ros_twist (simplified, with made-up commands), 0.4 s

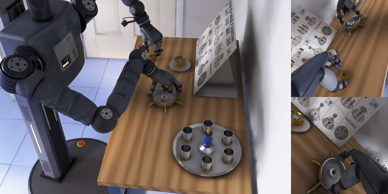R 461 162 49, 0 0 -100, 91 41 0, 96, tips 15 -11 123, 24 104 125, 7 105 125, -10 40 66, -21 39 60. L 303 412 47, 0 0 -100, -92 39 0, 41, tips 15 -19 124, 24 -75 125, 7 -75 125, -10 -40 66, -21 -39 60. Base. Camera 853 -927 1086, -30 67 -68, 93 37 -4

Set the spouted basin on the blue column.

right_twist: {linear: {x: 0.000, y: 0.001, z: -0.033}, angular: {x: 0.00, y: 0.00, z: 0.00}}
right_gripper: {position: 0.096}
right_thumb: {thumb_x: 0.000, thumb_y: 0.000, thumb_z: 0.000}
right_index: {index_x: 0.000, index_y: 0.005, index_z: -0.003}
right_middle: {middle_x: 0.000, middle_y: 0.000, middle_z: 0.000}
right_ring: {ring_x: 0.000, ring_y: 0.000, ring_z: 0.000}
right_little: {little_x: 0.000, little_y: 0.000, little_z: 0.000}
left_twist: {linear: {x: 0.000, y: 0.000, z: 0.000}, angular: {x: 0.00, y: 0.00, z: 0.00}}
left_gripper: {position: 0.041}
left_thumb: {thumb_x: 0.000, thumb_y: 0.000, thumb_z: 0.000}
left_index: {index_x: 0.000, index_y: 0.000, index_z: 0.000}
left_middle: {middle_x: 0.000, middle_y: 0.000, middle_z: 0.000}
left_ring: {ring_x: 0.000, ring_y: 0.000, ring_z: 0.000}
left_little: {little_x: 0.000, little_y: 0.000, little_z: 0.000}
cmd_vel: {linear: {x: 0.000, y: 0.000}, angular: {z: 0.000}}
